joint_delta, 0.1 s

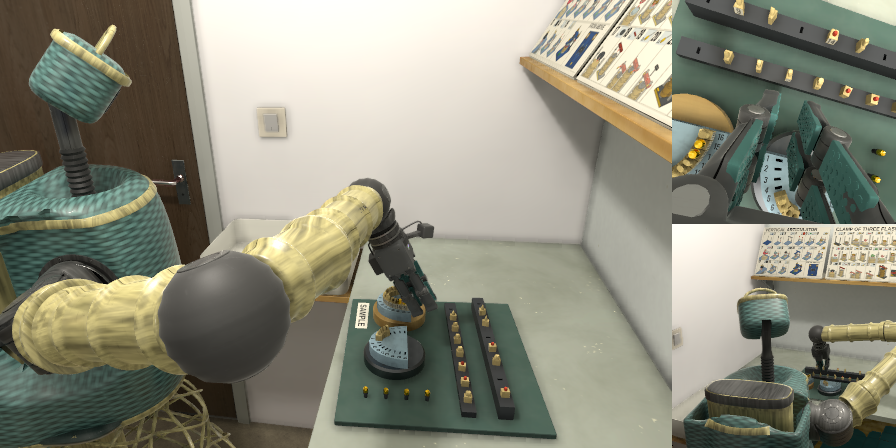R joints 121 38 72 120 -96 -77 88, 699 -77 121, 45 -5 -89, -11 -99 0, 19. Torso joints 493. Base. Camera 555 -885 646, -2 91 -40, 100 0 -4

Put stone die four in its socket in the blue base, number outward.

R503441483444521425685500 B500500500
